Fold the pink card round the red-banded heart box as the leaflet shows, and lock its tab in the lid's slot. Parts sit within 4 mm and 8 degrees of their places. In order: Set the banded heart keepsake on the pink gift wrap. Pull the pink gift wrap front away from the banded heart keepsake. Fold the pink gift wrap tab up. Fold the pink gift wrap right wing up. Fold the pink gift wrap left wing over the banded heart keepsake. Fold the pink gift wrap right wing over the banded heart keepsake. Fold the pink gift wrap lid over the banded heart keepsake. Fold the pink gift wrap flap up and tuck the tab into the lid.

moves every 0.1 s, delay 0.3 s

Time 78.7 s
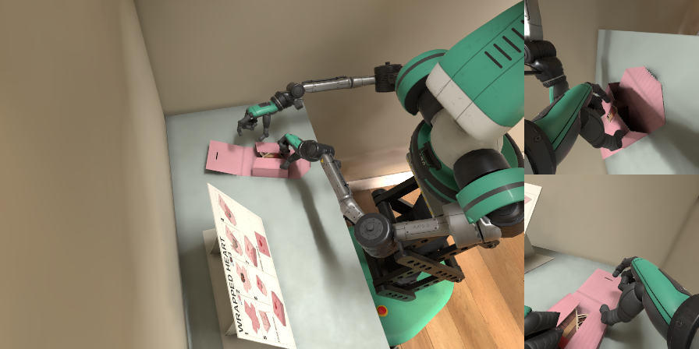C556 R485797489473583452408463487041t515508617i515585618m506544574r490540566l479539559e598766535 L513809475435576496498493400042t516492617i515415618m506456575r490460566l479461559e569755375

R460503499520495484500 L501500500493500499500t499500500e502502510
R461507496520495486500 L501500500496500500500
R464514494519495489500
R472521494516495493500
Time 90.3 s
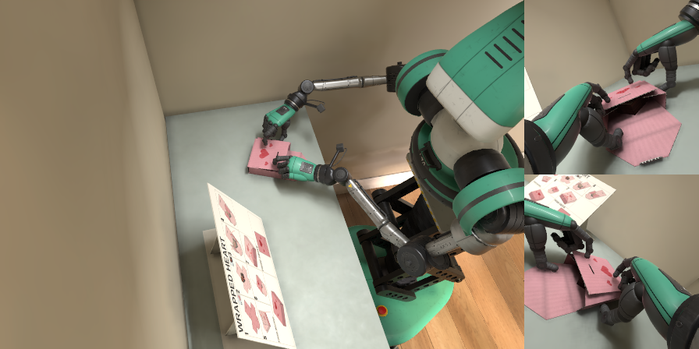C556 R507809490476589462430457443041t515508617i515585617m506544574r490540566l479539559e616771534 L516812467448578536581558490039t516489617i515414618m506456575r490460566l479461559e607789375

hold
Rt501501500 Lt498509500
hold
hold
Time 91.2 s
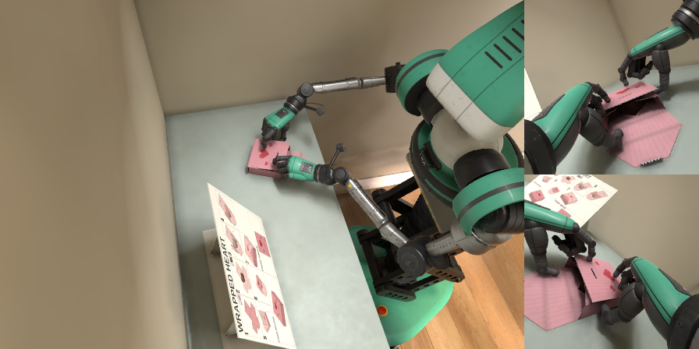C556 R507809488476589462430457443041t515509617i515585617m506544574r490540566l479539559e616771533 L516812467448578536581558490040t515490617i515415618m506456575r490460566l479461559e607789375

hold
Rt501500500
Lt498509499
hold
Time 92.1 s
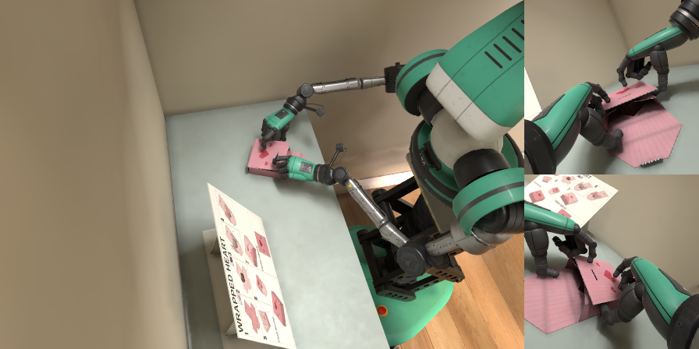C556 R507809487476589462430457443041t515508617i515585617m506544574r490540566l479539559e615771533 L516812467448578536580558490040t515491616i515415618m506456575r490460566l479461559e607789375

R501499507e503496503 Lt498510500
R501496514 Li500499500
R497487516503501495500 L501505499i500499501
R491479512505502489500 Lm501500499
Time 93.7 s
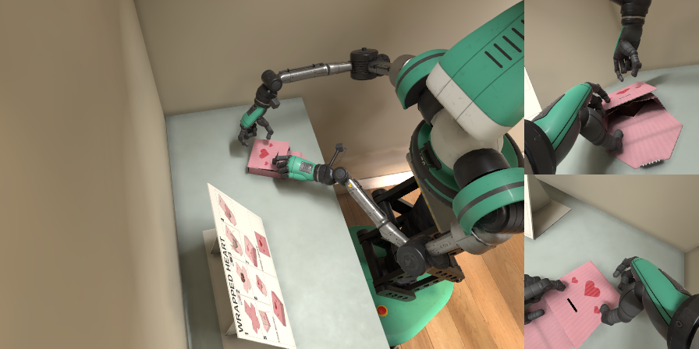C556 R492803487529592475406523476041t515508617i515585617m506544574r490540566l479539559e581757533 L515812467448577536580559490041t515492616i515415618m506456574r490460566l479461559e607789375

R505511497
R508506496
R510502497
R512501497
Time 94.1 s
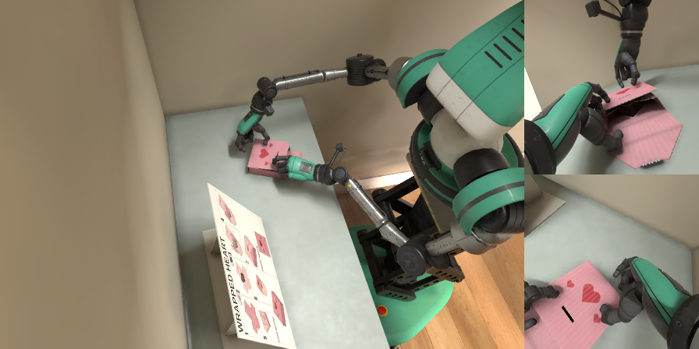C556 R492810487529592475406523477041t515508617i515585617m506544574r490540566l479539559e581760531 L515812467448578536580559490041t515492615i515415618m506456575r490460566l479461559e607789375

R512501497
R511501497
R507501498t501500500
hold
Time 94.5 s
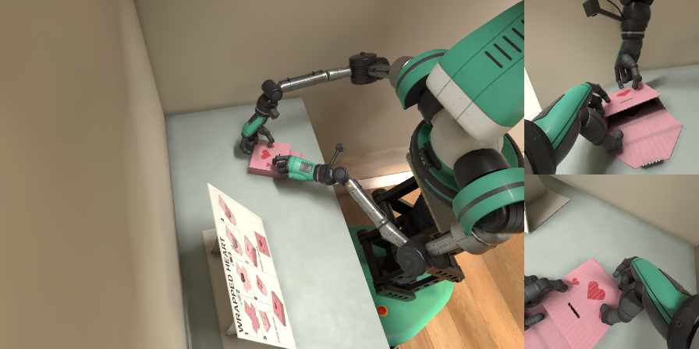C556 R496810485529593475405523477041t515509617i515585617m506544574r490540566l479539559e584759534 L515812467448578536580559490041t515492616i515415618m506456575r490460566l479461559e607789375

Ri501498501
Ri501497501
Ri502496501 L501503500500501501500
R500501499 L502496503499509503500
R500501500 L504489507498517506500
R499501500t499500500 L507487513498520511500t499506500
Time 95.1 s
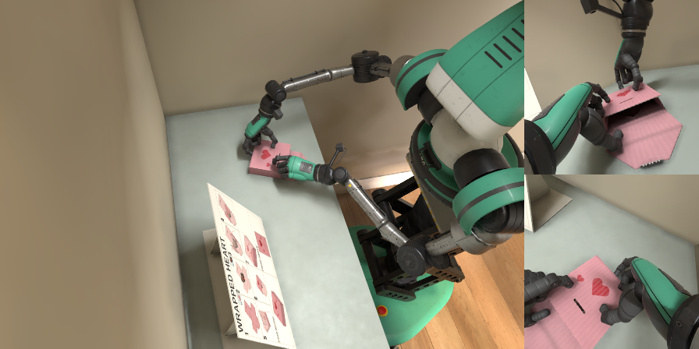C556 R498810485528593475405523477042t515509617i514588618m506544574r490540566l479539559e585759535 L515812467448578536580558490042t515492615i515415618m506456575r490460566l479461559e607789375

Ri500497500 L511488519499519516500t501496501
L512492523499517518500t501492502
L511493525500515518500e514506516
Ri500499500 L507496524501512514500t501495501e520508527
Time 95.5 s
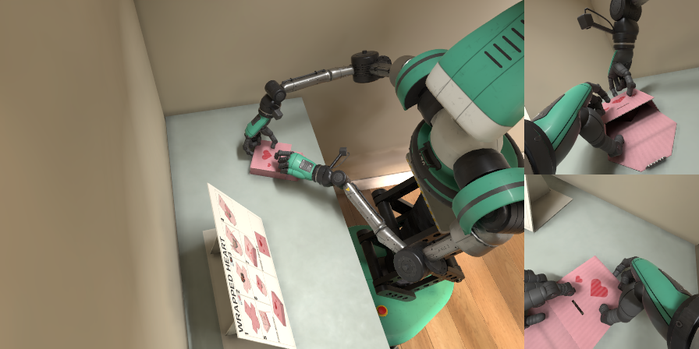C556 R498810484529593475406523477041t516508617i516585618m506544574r490540566l479539559e585759535 L518808471449573546569566472050t513501615i515415618m506456575r490460566l479461559e604788369

L504502521501508508500t501498500e506502520
Rt499500501 L501503520502505506500e480491504
Rt498500501 L497500520502504507500e461482496
Rt498501500 L493499518502504507500e459479500
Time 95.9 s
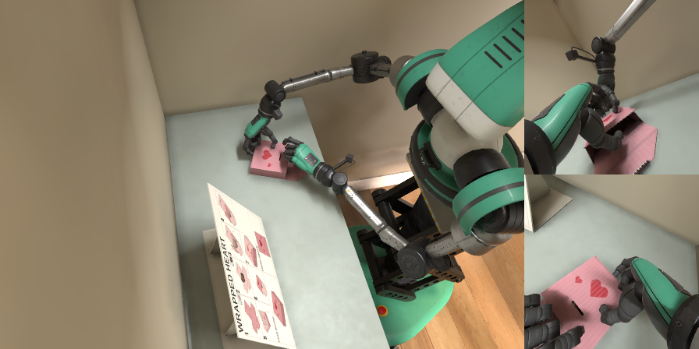C556 R498810484529593475406523477041t516508617i515584618m506544574r490540566l479539559e585759535 L521806481444561556547579461042t515492617i515415618m506456575r490460566l479461559e608790377

L488500514e466479505
Ri499500500 L487499510501502501500e475483507
L492499507e485489506
Rt498501500 L498500506e493494505
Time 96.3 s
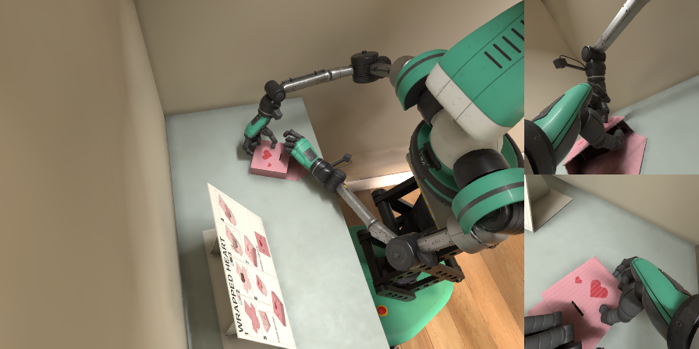C556 R498810484529593475406523477041t515508617i515584618m506544574r490540566l479539559e585759535 L520806489442555561537584460041t515491617i515415618m506456575r490460566l479461559e593782377

L501500506e496496504
L501500505e496496504
L501500504e498498503
Rt498501500i501500500 L501500504e500499503
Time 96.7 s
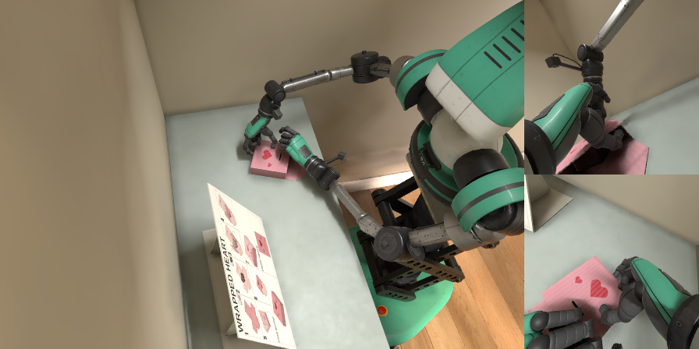C556 R498810484529593475406523477041t515508617i514585618m506544574r490540566l479539559e585759535 L517806492443554562537584460041t515491617i515415618m506456575r490460566l479461559e589778380

Le500500502
Ri501501499
Rt498502499
hold
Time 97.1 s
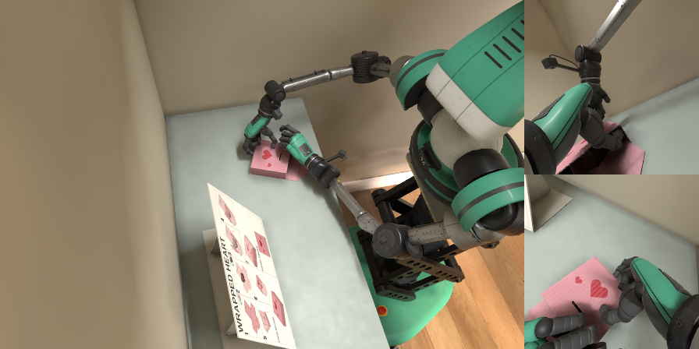C556 R498810485529592475406523477041t515508617i515585618m506544574r490540566l479539559e585759535 L517806494443554562537584460041t514492617i515415618m506456575r490460566l479461559e589778381

L501500499500499500500
Ri500500501 L503500495500498500500e503503495
Rt499501500 L506500490500497499500e505505489
Ri499499501 L513499488500497498500e507507483
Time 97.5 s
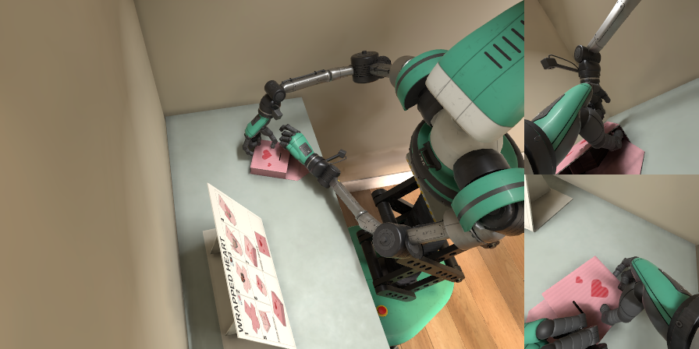C556 R498810485529592475406524477041t514509617i515586617m506544574r490540566l479539559e585759535 L518806494443554561537584460041t514492617i515415618m506456575r490460566l479461559e589778381

R500501500 L520498487500495495500e509509480
R500502500t499500500 L523497483499490489500e515511480
R500503500i500499500 L523496479499486484500e518512482
L523496477499485481500
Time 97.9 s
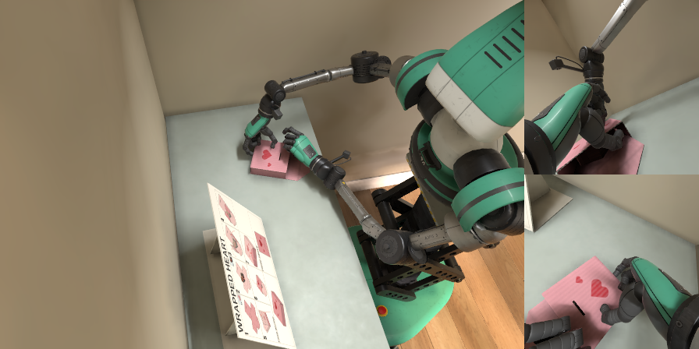C556 R498810485529592475406523477041t515509617i515586618m506544574r490540566l479539559e585759535 L523806489442556559542583462041t515492617i515415618m506456575r490460566l479461559e591781375

L521500477499485481500
L517505479500485482500
L512510482501487485500
Rt499500501 L507513488502490490500
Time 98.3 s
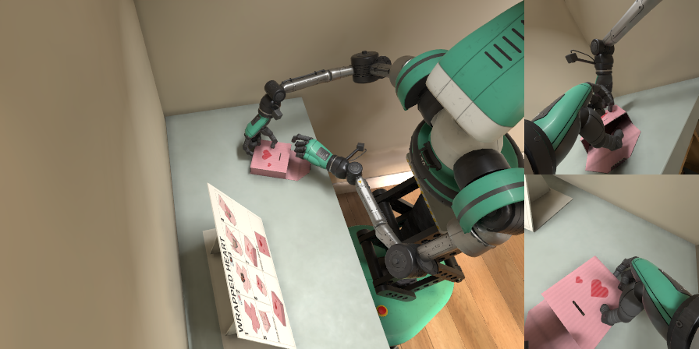C556 R498810485529592475406523477041t515509617i515586618m506544574r490540566l479539559e585759534 L532805479447571546567569472041t515492617i515415618m506456575r490460566l479461559e599785368

Ri500499499 L503514493502494495500
Ri501499499 L500514497501497498500
L499512499
Rt499500500 L500507500
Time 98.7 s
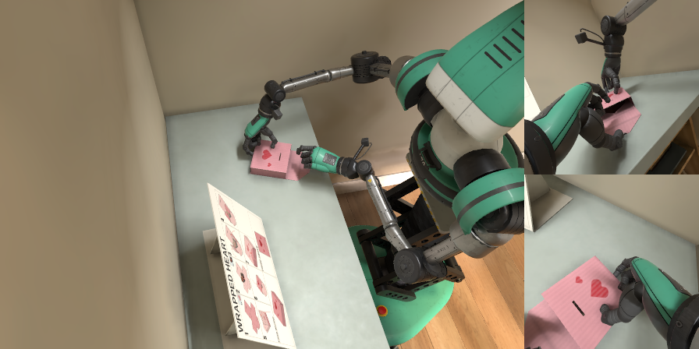C556 R498810485529592475406523477041t515508617i515585618m506544574r490540566l479539559e585759534 L536810474452578541580558484041t515492617i515415618m506456575r490460566l479461559e604788368

Ri500500501
Lt499502500
Lt499503500
L497502500t499504500
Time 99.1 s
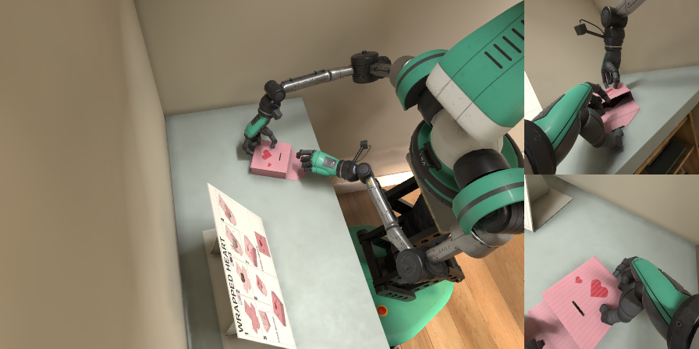C556 R498810485529592476406524477041t515508617i515585618m506544574r490540566l479539559e584759534 L536813473452578541580557485039t516489617i515415618m506456575r490460566l479461559e605789368

L492501500500499500500e494497502
R500504500 L487500500t499504501
L486500501t498504501
L489499501
L493496500
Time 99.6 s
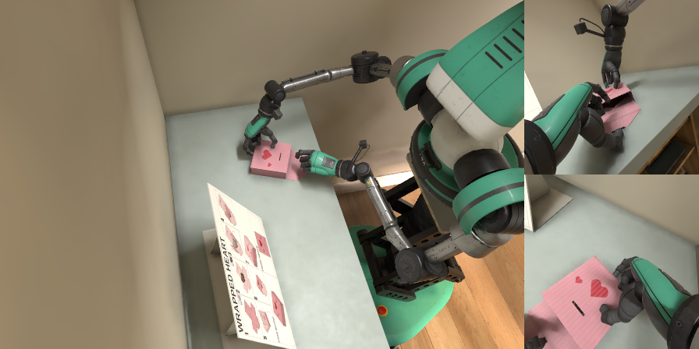C556 R498810485529593475406523477041t515508617i515585618m506544574r490540566l479539559e585759534 L534812473452578540581557485041t516492617i515415618m506456575r490460566l479461559e604788369

L496494500t498500500
L497491500t498498500
L496490500t498497499
L494490500t498496499
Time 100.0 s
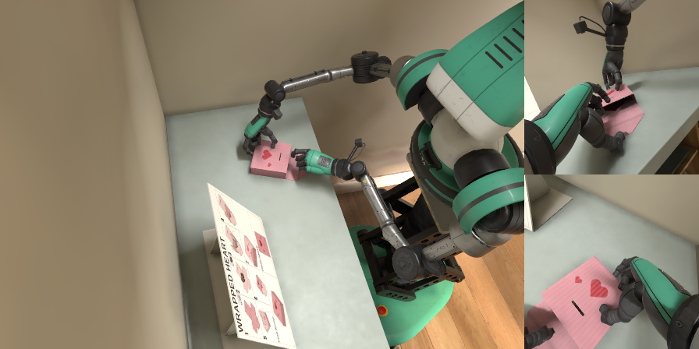C556 R498810485529592475406524477041t516508617i515585618m506544574r490540566l479539559e584759534 L531811474452578540581557485045t515496618i515415618m506456575r490460566l479461559e602787369

Rt498500501 L493490501t498495499
Ri500500499 L491491502t499495499
R501504499t497500500 L490493502t500494499
Rt498499500 L489495501
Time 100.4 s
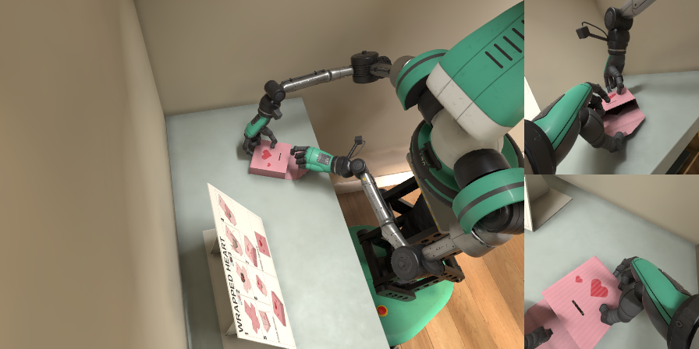C556 R498810485529593476406523477041t516509617i515586618m506544574r490540566l479539559e584759534 L530807474452578540581557485045t514495617i515415618m506456575r490460566l479461559e601787369

Ri500497500 L488496501t500494499
L488497502
Rt499498501i501496500 L489497502
L489499501
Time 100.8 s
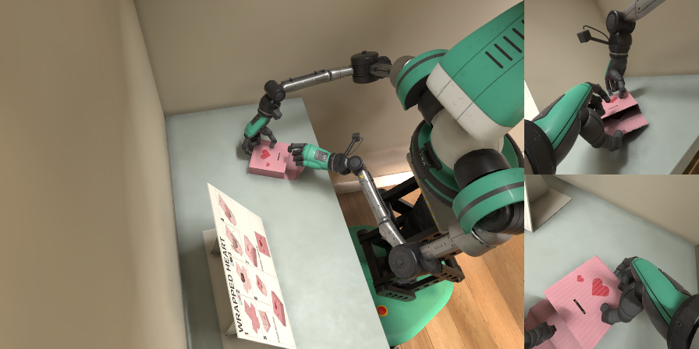C556 R497810485529593475406523477041t514510616i514587617m506544574r490540566l479539559e584759534 L527805474453578540581557485040t515491617i515415618m506456575r490460566l479461559e599786371

Rt499498501 L490500501t499500500
Ri501496500 Lt500501501e494497501
Rt498497501i501496501 Lt499502501
L499500500
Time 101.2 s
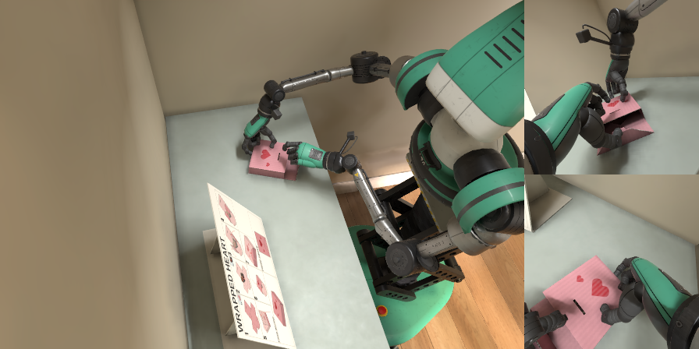C556 R497810485529593475406523477041t515509617i515587617m506544574r490540566l479539559e584759534 L523804475452578540581557485038t515489616i515415618m506456575r490460566l479461559e597785372

Lt499502501
Ri501496500 Lt499503501
L500501500t499503500
hold
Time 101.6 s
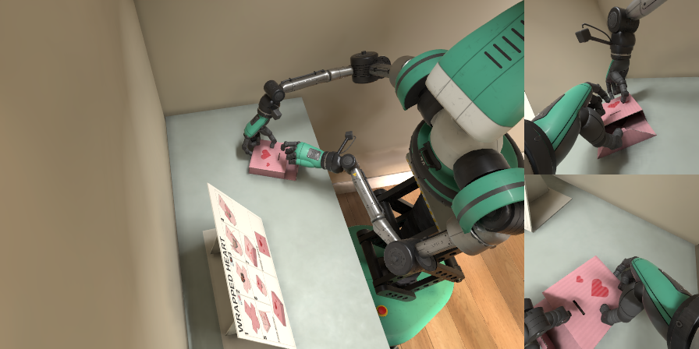C556 R497810485529593475406523477041t515508617i515586618m506544574r490540566l479539559e584759534 L522804475452578540581557485039t515489617i515415618m506456575r490460566l479461559e596784372

R502503499 L503503500t499504500
R501502499 L509507499500501500500
R500501500 L512511498500502500500
R499501500t499498501 L509515498t499506501
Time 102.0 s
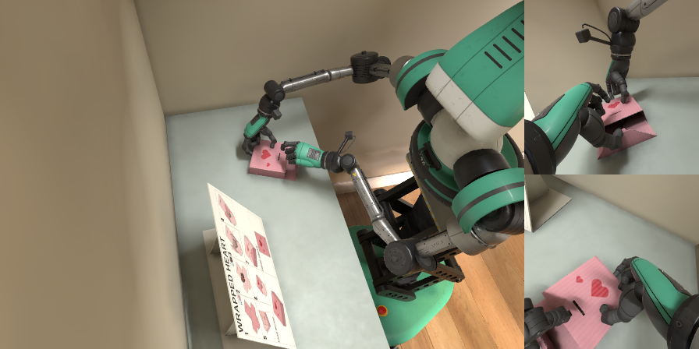C556 R497810485529593475406523477041t515508617i515585618m506544574r490540566l479539559e584759534 L523804475452578540581557485039t515490617i515415618m506456575r490460566l479461559e596784372

R498501500 L505517499
R497502500 L502521500t498511502
R497502500t499500500 L499522501t498514502
R497503501 L493520501t497517503
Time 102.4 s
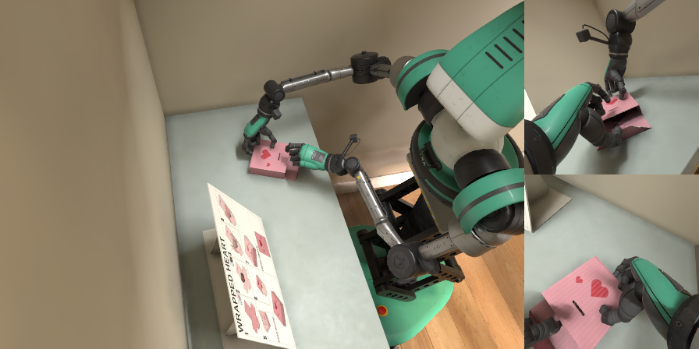C556 R497810485529593476406523477042t514507618i515585618m506544574r490540566l479539559e584759534 L527806474453578542580557484034t516484615i515415618m506456575r490460566l479461559e599785370

R497504501t500501499 L488516502t497521504
Rt501502499 L488511502t496523504
Ri500499499 L489508502t496526503
Rt500503499 L490503502t496528502
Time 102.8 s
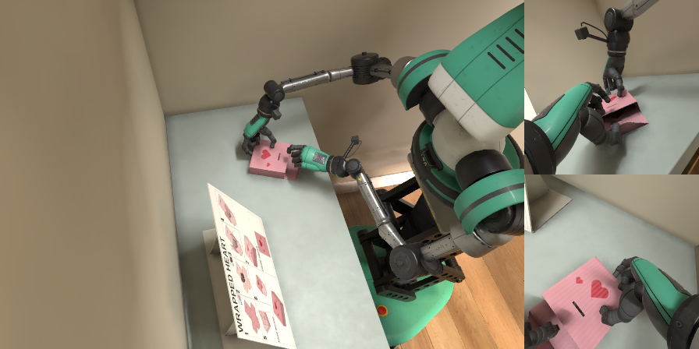C556 R497810485529593476405523477042t514506618i515584618m506544574r490540566l479539559e584760533 L527807474453578542580557484029t517479613i515415618m506456575r490460566l479461559e599785370

L490499502t496528501
Rt499504499i500501500 L490496502t496525499e492496502
L490495502
Ri500501501 L489496502t497511498
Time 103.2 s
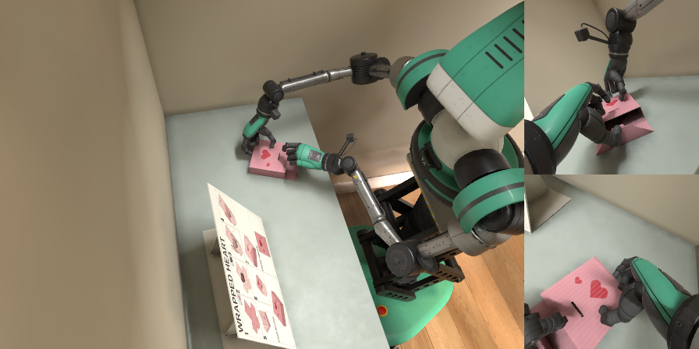C556 R496810485529592475406523477042t516506617i515583617m506544574r490540566l479539559e583760533 L523804475453578541581557484038t515488616i515415618m506456575r490460566l479461559e597784372

Rt498504500 L487496502t497505499
L486497502t497499499e490492503
L486497502e487490502
L486497502e487489502
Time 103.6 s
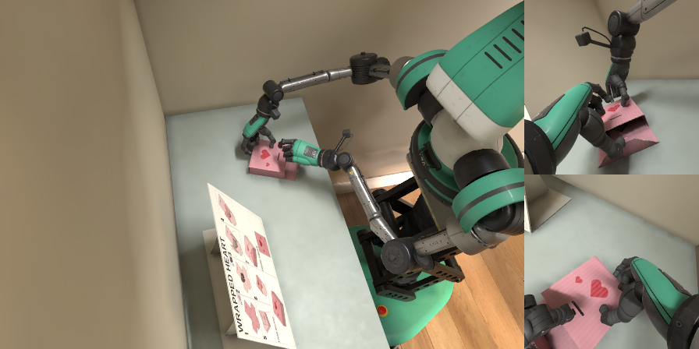C556 R496810485529592475406523477041t516508617i515585618m506544574r490540566l479539559e583760534 L519802476453578541581557484055t514506615i515415618m506456575r490460566l479461559e593782373

L488499502e489491501
L493501501e491493500
L497503501t501495501e493495499
Rt497503500 L499504500t503490503e494495498
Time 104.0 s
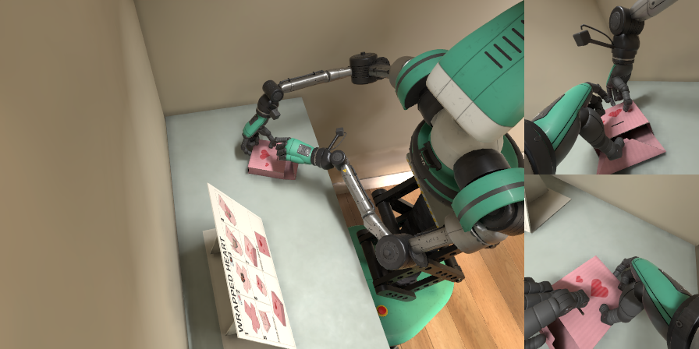C556 R496810485529592475406523477041t516509617i515585618m506544574r490540566l479539559e583759533 L513801477453578541580557484054t512504614i515415618m506456575r490460566l479461559e588778374

L499503500t503490503e495496498
Lt502492502
hold
Rt497502500
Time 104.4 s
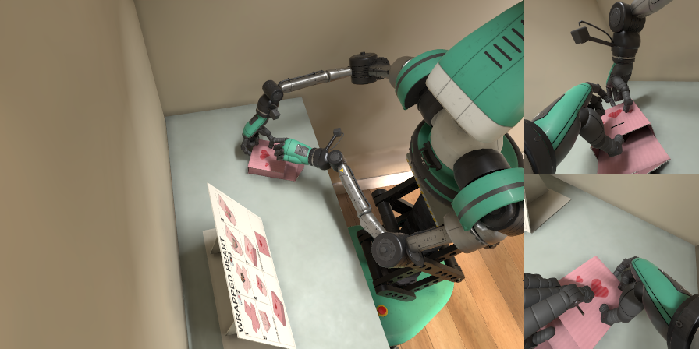C556 R496810485529592475406523477041t516509617i515585618m506544574r490540566l479539559e583760533 L513802477452578541580557484045t514495617i515415618m506456575r490460566l479461559e586776373

hold
L506499499
L518496496500501500500
L528495493500502500500
Rt496502500 L532498492
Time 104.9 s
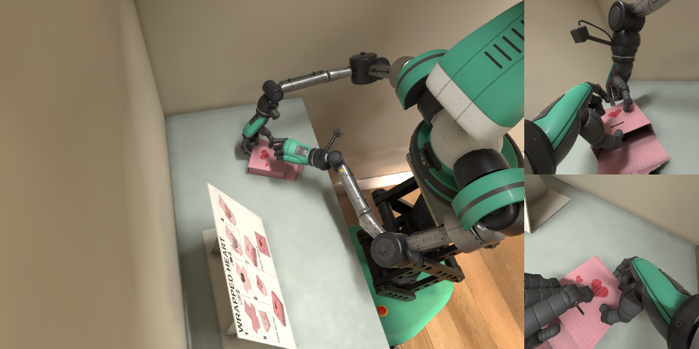C556 R496810485529592475406524477041t516509617i515585618m506544574r490540566l479539559e583760533 L513802477452578541580557484041t515491617i515415618m506456575r490460566l479461559e586777373

Ri500499499 L531505494e512508487
L526512496
L516517497
L505520499
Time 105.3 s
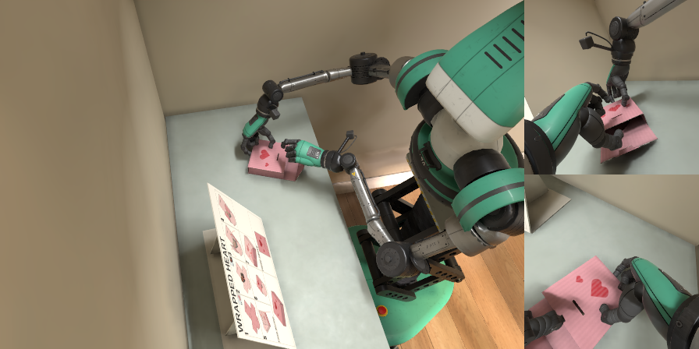C556 R496810485529592475406524477041t515509617i515585618m506544574r490540566l479539559e583760533 L526801474453578542580558483041t515491617i515415618m506456575r490460566l479461559e591780366

L495519501
L490516503
L490511503
Rt496501499 L494506501
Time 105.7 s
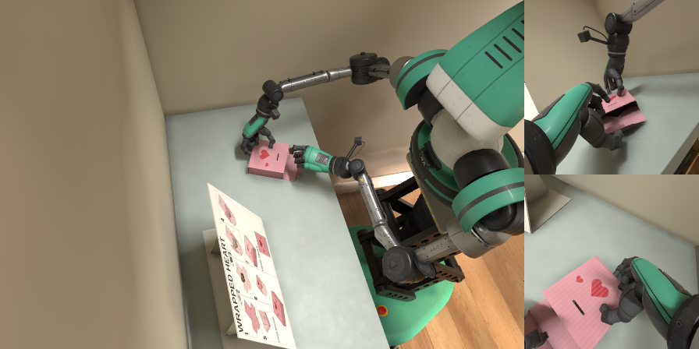C556 R496810485529592475406524477041t515509617i515585617m506544574r490540566l479539559e583760533 L529808473453578542580558483041t515491617i515415618m506456575r490460566l479461559e594782366

Ri500499501
hold
hold
hold
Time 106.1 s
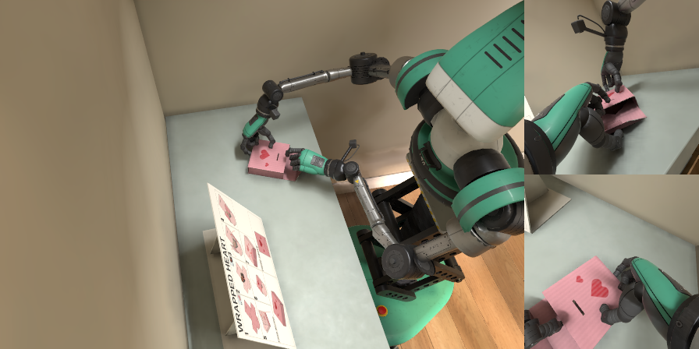C556 R496810485529592475406524477041t515508617i515585618m506544574r490540566l479539559e583760533 L526811474453578542580557483041t515491617i515415618m506456575r490460566l479461559e594782367

L493500502
Rt497501500i501499500 L488500503e492495505
L488496502
L493491502
L494488501
L492486502
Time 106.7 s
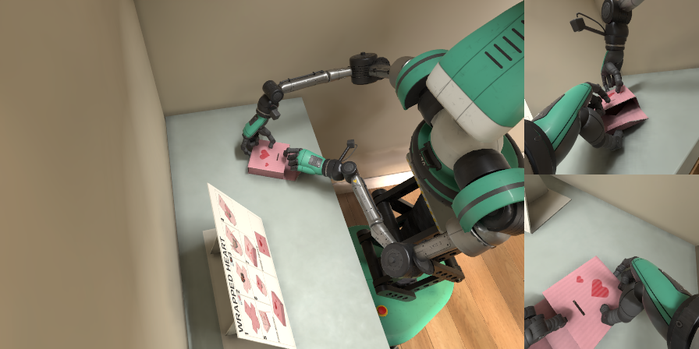C556 R496810485529592475406523477041t515508617i515585618m506544574r490540566l479539559e583760533 L524811474453578542580557483041t515492617i515415618m506456575r490460566l479461559e592781369

Rt497501501 L490485502
Ri500498500 L490486502t500499499
L490489502t499499499
L489490502
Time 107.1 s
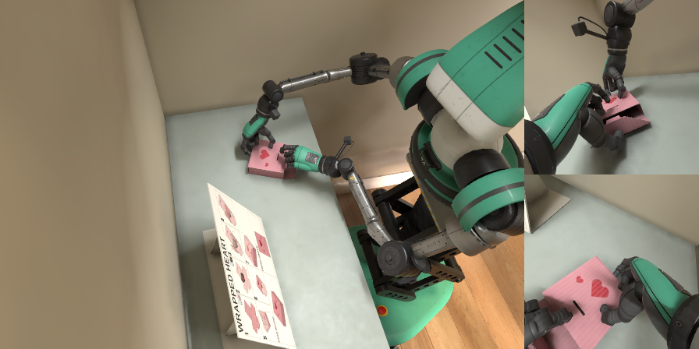C556 R496810485529592475406523477041t515508617i515586618m506544574r490540566l479539559e583760533 L521806475453578542580557483042t515492617i515415618m506456575r490460566l479461559e589779369

L488493503
L487495503e491493505
Rt497502500 L486498503e490491504
L487499503e489490504
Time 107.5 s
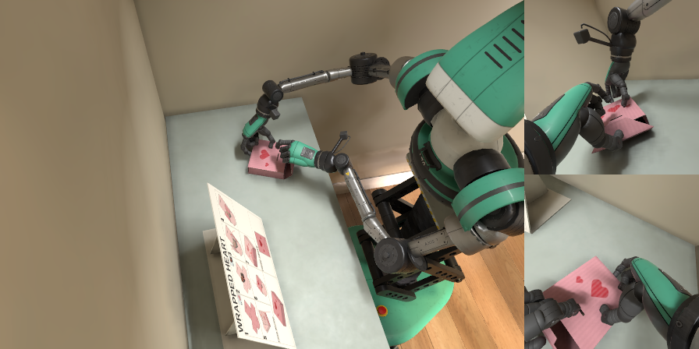C556 R496810485529592475406523477041t515508617i515585618m506544574r490540566l479539559e583760533 L517802476453578542580557483041t515492617i515415618m506456575r490460566l479461559e587777371

L491501502e491492502
L495503501e494494500
L498504500
Ri500499499 L499504500
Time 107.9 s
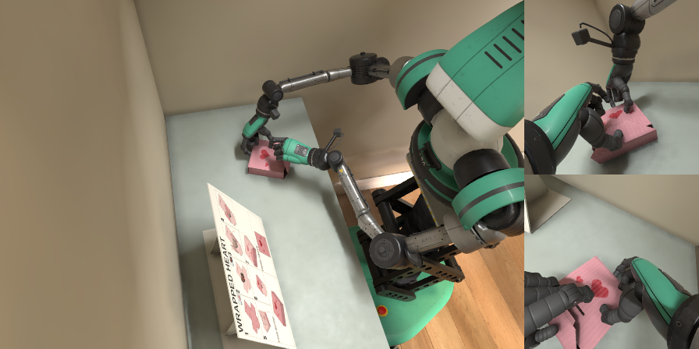C556 R496810485529592475406524477041t515508617i515585618m506544574r490540566l479539559e583760533 L512801477453578542580557483041t515492616i515415618m506456575r490460566l479461559e583774372

Lt500500501
L500502500
Ri500499500 Lt500501501
Rt497501499
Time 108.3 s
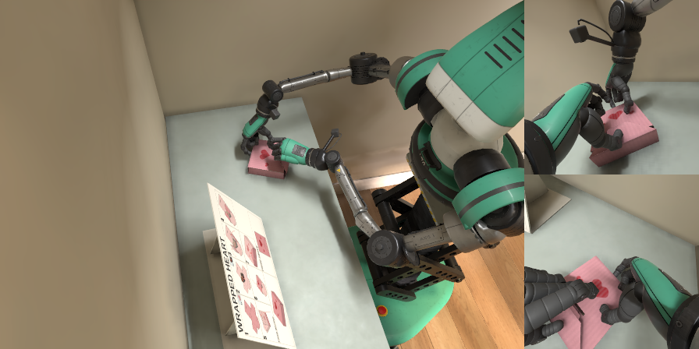C556 R496810485529592475406524477041t515509617i515585618m506544574r490540566l479539559e583760533 L511802477453578542580557483040t515491616i515415618m506456575r490460566l479461559e582773372

hold
Lt500502500
Rt498501500
L498501500
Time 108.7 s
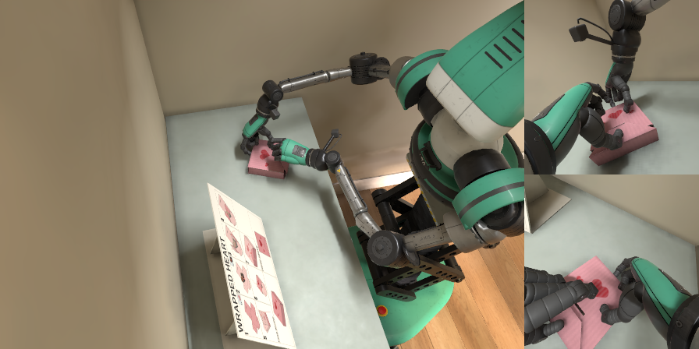C556 R496810485529592475406524477041t515509617i515585617m506544574r490540566l479539559e583760533 L511802477453578542580557483040t515491617i515415618m506456575r490460566l479461559e582773372

Ri501499501 L496501501t500502500e496496501
L495501502e493493501
L496502501e493493501
Ri500498500 Le495495500
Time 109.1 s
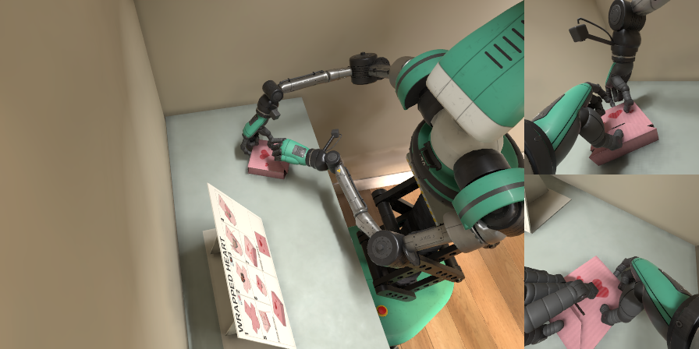C556 R496810485529592475406523477041t515509617i515585617m506544574r490540566l479539559e583760533 L511802477453578542580557483041t516491617i515415618m506456575r490460566l479461559e582773372

L498503500
hold
L499503501t499503500
L499503501
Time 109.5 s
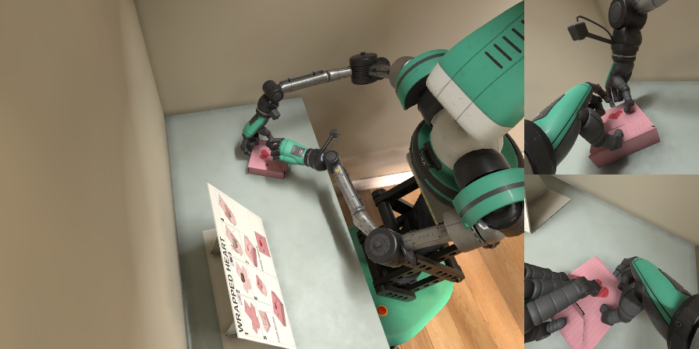C556 R496810485529592475406523477041t515508617i515585618m506544574r490540566l479539559e583760533 L510802477453578542580557483041t515491617i515415618m506456575r490460566l479461559e580770372

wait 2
Rt498500501 L498503501t499504501
L497503501
hold
R500502501 L498503501t499504501
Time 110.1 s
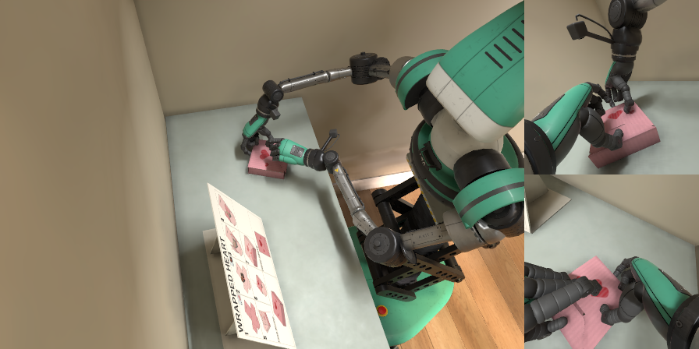C556 R496810485529593475406523477041t515509617i515585618m506544574r490540566l479539559e583760533 L510802477454578542580557483040t515491617i515415618m506456575r490460566l479461559e580770372

R499495502 L499498501
R498487504 L500491500t499504500
R498479507499501503500t500500499 L500484495
R501475510499503505500t502500499i500501500 L501480489499501500500t500500499
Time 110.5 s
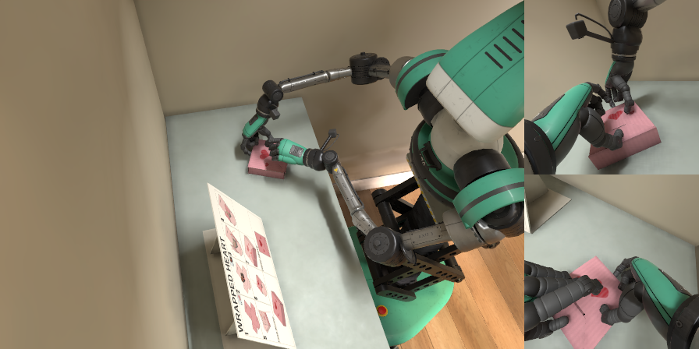C556 R496810485529592475406524477041t515509617i515585618m506544574r490540566l479539559e583759533 L509802478454578542580557482041t515491617i515415618m506456575r490460566l479461559e579770373

R508474516500506511500 L501480481498501499500t500498500e493490478
R513475520501508516500 L501482476498501498500t500497500e493488473
R514480518501508516500e533457531 L501487477498501498500
R512485513500506512500e525460522 L501490482
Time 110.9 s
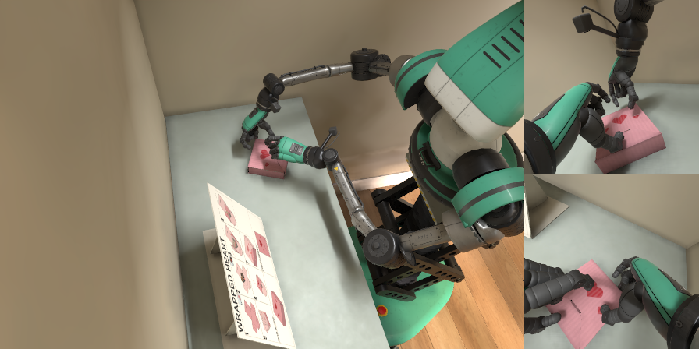C556 R496802488524594474404519479040t514509617i515584618m506544574r490540566l479539559e588754539 L509796475454579541580557481044t515494617i515415618m506456575r490460566l479461559e577768367

R510489509499504510500e522477513 L500491484499501499500
R510490509500504510500e528504505 L499491484498501499500
R514487514500507513500e543530497 L499489479498502498500
R517482520500509518500 L500484474498502498500
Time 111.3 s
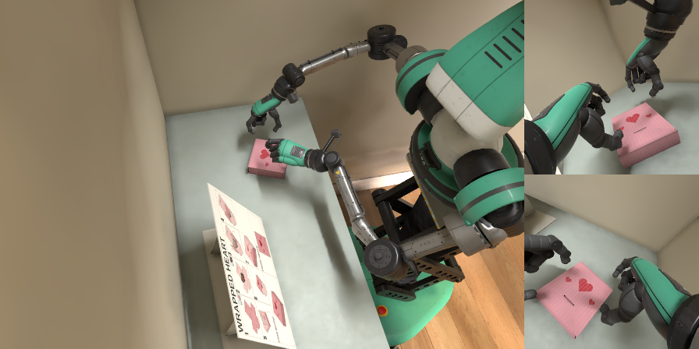C556 R500794494501597474401498489040t515509617i515585618m506544574r490540566l479539559e600740549 L509791466456580540581555480041t515491617i515415618m506456575r490460566l479461559e576764359

R520480523501510520500 L501483470498502498500
R519481522501510519500 L501484472497501498500
R512489514501507512500 L500490482498501498500
R504497505
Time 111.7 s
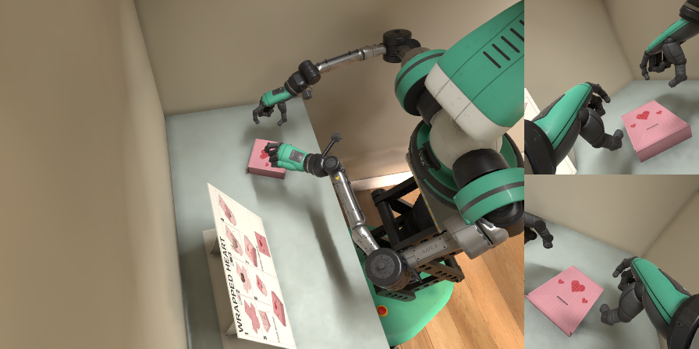C556 R505788500478594475403476498040t515509617i515585618m506544574r490540566l479539559e621754545 L509786456459582539582552476041t515491617i515415618m506456575r490460566l479461559e576760348

hold
hold
hold
hold
